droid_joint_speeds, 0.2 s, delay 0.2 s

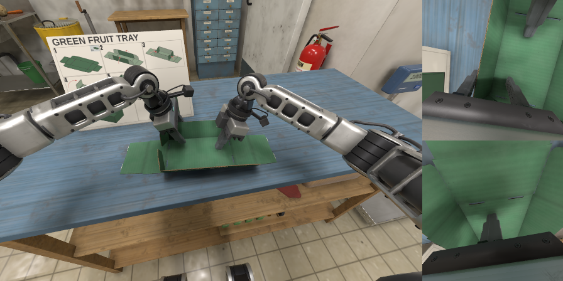R joints 57 30 -58 90 -101 88 -45, 467 -82 16, -6 37 -93, -100 -8 3, 0. L joints 73 25 -76 84 -104 74 -38, 523 35 38, 16 -32 -93, -98 4 -19, 61. Torso joints 359. Base. Head -7 47. Camera 118 -10 413, 68 -9 -72, -13 -99 0

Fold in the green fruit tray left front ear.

[0.00, -0.01, 0.00, -0.02, 0.00, 0.00, -0.01, 1.00, -0.06, -0.02, -0.03, -0.05, -0.04, -0.07, -0.03, 0.46, 0.000, 0.000, 0.000, 0.00, 0.00, 0.00]
